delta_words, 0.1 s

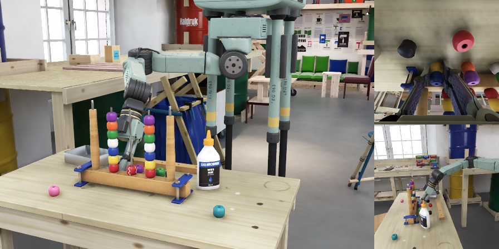R -202 386 1102, -20 85 -49, 92 0 -38, 26. Camera 414, 0 23 97, 100 0 0

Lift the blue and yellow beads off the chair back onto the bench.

R right 1 down 6 close 26
